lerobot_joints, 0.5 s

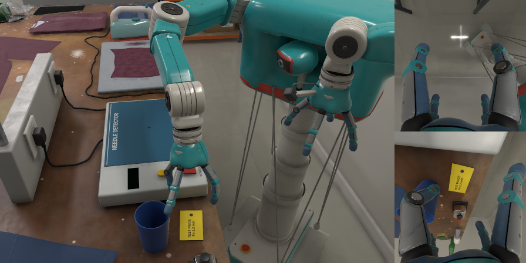R joints 93 26 -88 61 -80 60 137, 602 -32 105, 22 25 -94, -11 97 23, 93, tips 0 -53 123, 93 0 111, 0 53 123, -90 0 114. L joints 105 57 -82 116 -69 84 -11, 378 148 219, 0 0 -100, 0 -100 0, 126, tips 0 73 123, 73 0 123, 0 -73 123, -73 0 123. Torso joints 478. Camera 1016 271 672, -65 -46 -61, -59 81 2
{"right_j1.pos": 93.1, "right_j2.pos": 26.2, "right_j3.pos": -88.1, "right_j4.pos": 61.2, "right_j5.pos": -79.7, "right_j6.pos": 60.2, "right_j7.pos": 137.2, "right_grip.pos": 74, "right_thumb_x.pos": 0.0, "right_thumb_y.pos": -53.2, "right_thumb_z.pos": 123.3, "right_index_x.pos": 93.3, "right_index_y.pos": 0.0, "right_index_z.pos": 111.1, "right_middle_x.pos": 0.0, "right_middle_y.pos": 53.4, "right_middle_z.pos": 123.3, "right_ring_x.pos": -90.2, "right_ring_y.pos": 0.0, "right_ring_z.pos": 113.7, "left_j1.pos": 104.5, "left_j2.pos": 57.1, "left_j3.pos": -81.6, "left_j4.pos": 115.6, "left_j5.pos": -69.4, "left_j6.pos": 83.8, "left_j7.pos": -11.5, "left_grip.pos": 100, "left_thumb_x.pos": 0.0, "left_thumb_y.pos": 72.7, "left_thumb_z.pos": 123.1, "left_index_x.pos": 72.8, "left_index_y.pos": 0.0, "left_index_z.pos": 123.1, "left_middle_x.pos": 0.0, "left_middle_y.pos": -72.8, "left_middle_z.pos": 123.1, "left_ring_x.pos": -72.8, "left_ring_y.pos": 0.0, "left_ring_z.pos": 123.1, "t1.pos": 478.1}

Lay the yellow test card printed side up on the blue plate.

{"right_j1.pos": 92.8, "right_j2.pos": 26.1, "right_j3.pos": -88.2, "right_j4.pos": 61.2, "right_j5.pos": -79.6, "right_j6.pos": 60.0, "right_j7.pos": 137.5, "right_grip.pos": 77, "right_thumb_x.pos": 0.0, "right_thumb_y.pos": -56.2, "right_thumb_z.pos": 124.3, "right_index_x.pos": 92.3, "right_index_y.pos": 0.0, "right_index_z.pos": 112.1, "right_middle_x.pos": 0.0, "right_middle_y.pos": 56.4, "right_middle_z.pos": 124.3, "right_ring_x.pos": -94.2, "right_ring_y.pos": 0.0, "right_ring_z.pos": 110.7, "left_j1.pos": 104.5, "left_j2.pos": 57.1, "left_j3.pos": -81.6, "left_j4.pos": 115.7, "left_j5.pos": -69.4, "left_j6.pos": 83.8, "left_j7.pos": -11.4, "left_grip.pos": 100, "left_thumb_x.pos": 0.0, "left_thumb_y.pos": 72.7, "left_thumb_z.pos": 123.1, "left_index_x.pos": 72.8, "left_index_y.pos": 0.0, "left_index_z.pos": 123.1, "left_middle_x.pos": 0.0, "left_middle_y.pos": -72.8, "left_middle_z.pos": 123.1, "left_ring_x.pos": -72.8, "left_ring_y.pos": 0.0, "left_ring_z.pos": 123.1, "t1.pos": 478.1}
